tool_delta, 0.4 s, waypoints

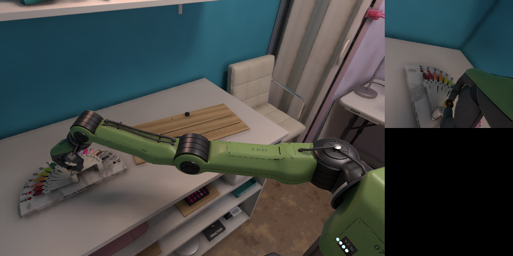R -365 577 467, -1 100 0, -96 -1 27, 4, tips 18 32 106, 18 60 108, 6 44 66, -10 41 59. Base. Camera 659, 3 64 77, 100 -4 0

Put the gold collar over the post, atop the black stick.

R499500506500500500497t499501499i500497499m500500500r500500500 B500500500
